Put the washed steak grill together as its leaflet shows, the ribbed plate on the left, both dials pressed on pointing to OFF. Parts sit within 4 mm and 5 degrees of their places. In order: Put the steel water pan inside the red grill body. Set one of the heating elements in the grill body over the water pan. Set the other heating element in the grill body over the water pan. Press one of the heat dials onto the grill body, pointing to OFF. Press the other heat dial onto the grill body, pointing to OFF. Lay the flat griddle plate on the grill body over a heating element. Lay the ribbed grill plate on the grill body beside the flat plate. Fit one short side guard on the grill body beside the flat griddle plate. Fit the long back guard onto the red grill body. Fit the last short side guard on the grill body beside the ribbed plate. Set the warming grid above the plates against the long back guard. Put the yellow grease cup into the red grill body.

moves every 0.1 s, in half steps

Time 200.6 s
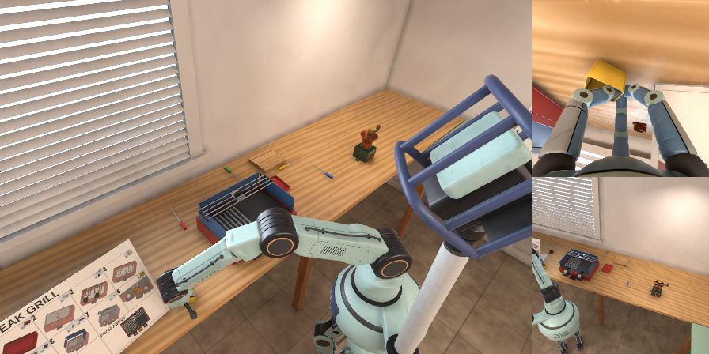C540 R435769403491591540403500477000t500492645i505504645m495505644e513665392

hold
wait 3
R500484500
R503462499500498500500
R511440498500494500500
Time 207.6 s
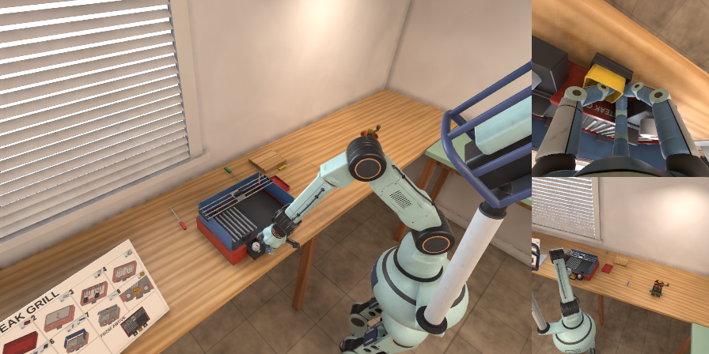C540 R511765460475592531424501435009t500483646i508507644m492507644e576635437

Ri510504503m490503503
Ri511504503m489503503
Ri512504504m488503504
Ri512504505m487503504
Ri513504505m486503504
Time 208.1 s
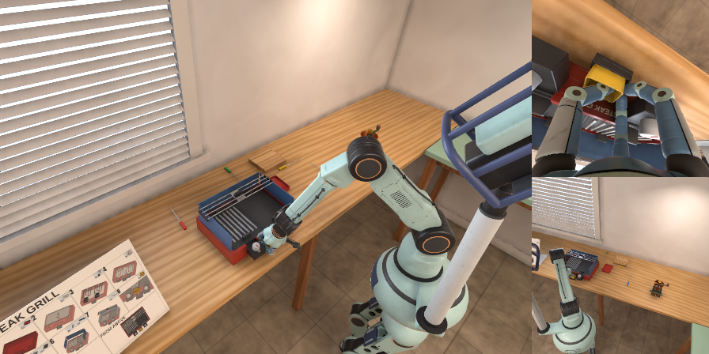C540 R512765460475592531424501435013t500483647i511508644m490508645e576635437

R497492501i514504506m486503504
R499476497i514504506m485503504
R505456496m485503503
R513436494i496499499
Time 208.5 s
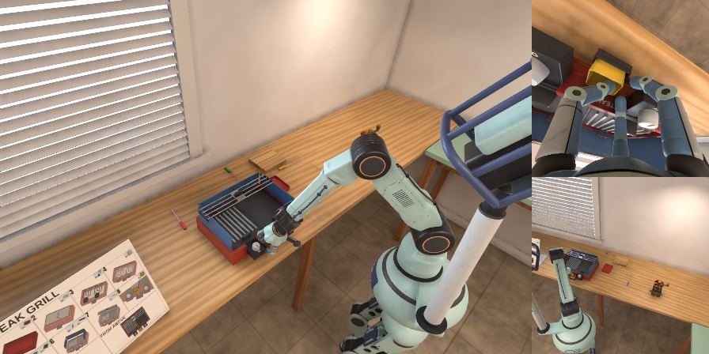C540 R512760459475592531424501435027t500483647i524511650m481510648e579632437

R527428491i492498497m497501500
R541424488500502500500m507499499
R549422486i496498498m509498498
R554426487
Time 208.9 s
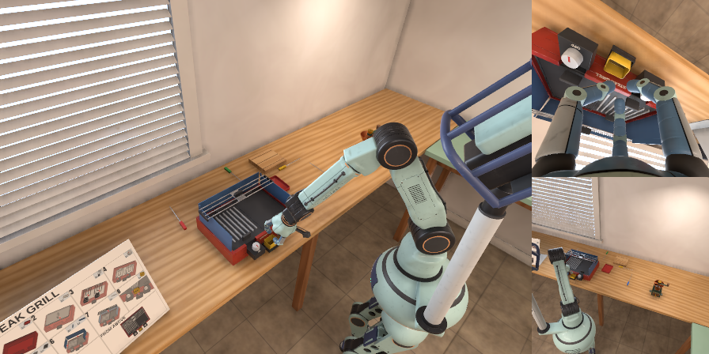C540 R520743457475592531423501436022t500483647i516509647m481510648e594620435

R550436489m504499499
R540452493i499500500
R527472496
R511488498
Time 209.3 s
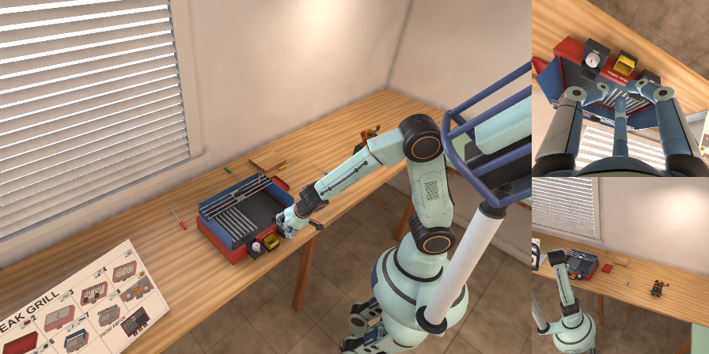C540 R529732455475592531423501436019t500483647i515509646m485509647e607613433

hold
hold
hold
hold
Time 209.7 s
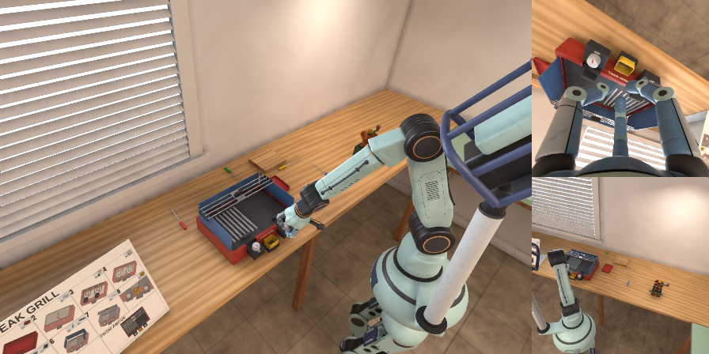C540 R529732455475592531423501436019t500483647i515509646m485509647e607613433

hold
hold
hold
hold
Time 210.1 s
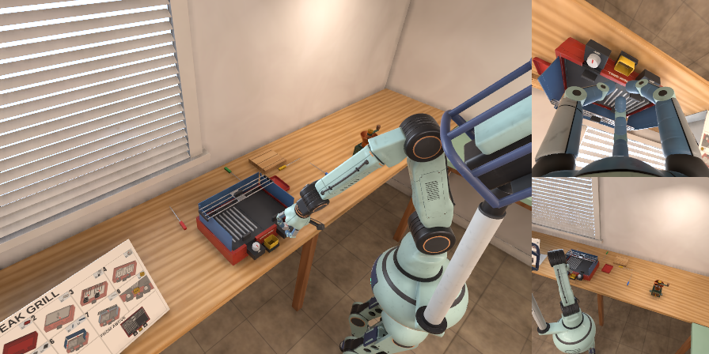C540 R529732455475592531423501436019t500483647i515509646m485509647e607613433

hold
hold
hold
hold
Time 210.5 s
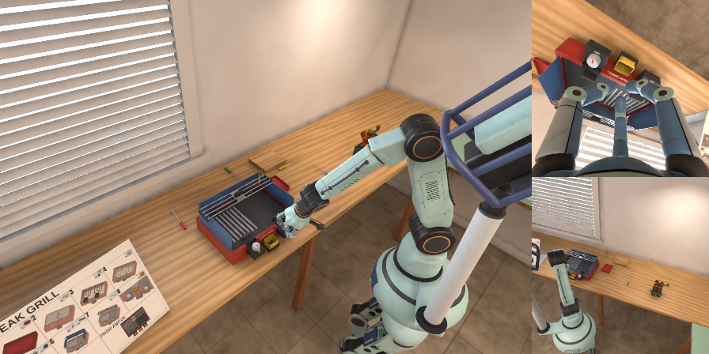C540 R529732455475592531423501436019t500483647i515509646m485509647e607613433

done
